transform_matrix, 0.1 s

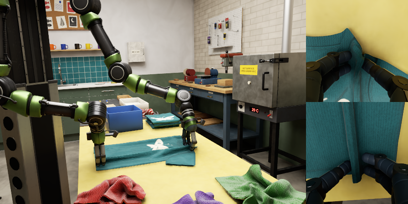R 254 -2 818, 0 0 -100, 63 -78 0, 15, tips 0 -15 145, 12 16 146, -12 17 146. L 584 265 818, 0 0 -100, 63 -77 0, 14, tips 0 15 145, 12 -17 146, -12 -16 147. Base. Camera 829 -771 1227, -38 91 -17, 93 38 -4
right matrix: 0.775 0.632 0.004 0.254 0.632 -0.775 0.004 -0.002 0.005 -0.001 -1.000 0.818; gripper: 0.015; thumb: 0.000 -0.015 0.145; index: 0.012 0.016 0.146; middle: -0.012 0.017 0.146
left matrix: 0.775 0.632 0.003 0.584 0.632 -0.775 0.001 0.265 0.003 0.001 -1.000 0.818; gripper: 0.014; thumb: 0.000 0.015 0.145; index: 0.012 -0.017 0.146; middle: -0.012 -0.016 0.147
base: 0.000 0.000 0.000

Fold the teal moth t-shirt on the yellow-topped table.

right matrix: 0.775 0.631 0.002 0.253 0.631 -0.775 0.003 -0.002 0.003 -0.001 -1.000 0.816; gripper: 0.007; thumb: 0.000 -0.010 0.145; index: 0.012 0.011 0.146; middle: -0.012 0.013 0.146
left matrix: 0.775 0.632 -0.001 0.583 0.632 -0.775 0.001 0.265 0.000 -0.001 -1.000 0.816; gripper: 0.006; thumb: 0.000 0.010 0.145; index: 0.012 -0.013 0.146; middle: -0.012 -0.011 0.147
